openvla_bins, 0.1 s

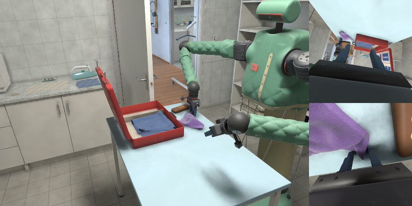R 295 78 1719, 5 91 41, -36 -37 86, 45. L 280 141 1072, -25 30 92, -93 18 -31, 60. Base. Camera 808, -4 -91 -41

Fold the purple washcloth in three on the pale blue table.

128 128 128 128 128 128 11 128 128 128 128 128 128 138 128 128 128
